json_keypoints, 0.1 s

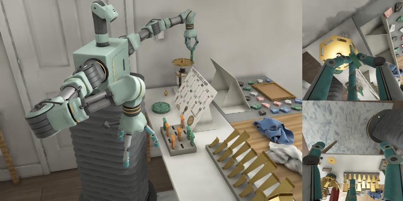R 336 -450 373, 0 0 -100, 0 100 0, 142, tips 0 -82 147, 71 41 147, -71 41 147. L 352 753 358, 10 3 -99, 88 47 10, 9, tips 0 20 147, 6 -6 144, -8 -6 144. Base. Camera 612 -1128 969, -26 83 -49, 96 28 -3
{"right": {"points": [335.5, -450.4, 492.6, 335.6, -531.4, 372.5, 336.0, -369.3, 372.6], "thumb": [0.0, -81.8, 146.7], "index": [70.8, 40.8, 146.7], "middle": [-70.7, 40.8, 146.7]}, "left": {"points": [340.0, 749.1, 477.4, 364.8, 759.7, 359.6, 339.1, 745.9, 356.6], "thumb": [0.0, 20.0, 147.4], "index": [6.3, -5.7, 144.0], "middle": [-7.6, -5.6, 144.0]}, "base": [0.0, 0.0, 0.000]}

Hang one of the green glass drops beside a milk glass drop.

{"right": {"points": [335.5, -450.7, 492.5, 335.5, -531.6, 372.4, 336.0, -369.5, 372.6], "index": [70.7, 40.8, 146.8]}, "left": {"points": [339.9, 748.5, 470.6, 360.8, 757.0, 352.3, 343.3, 747.6, 350.2], "thumb": [0.0, 6.5, 141.4], "index": [2.2, 3.1, 140.0], "middle": [-3.6, 2.2, 140.5]}, "base": [0.0, 0.1, 0.000]}
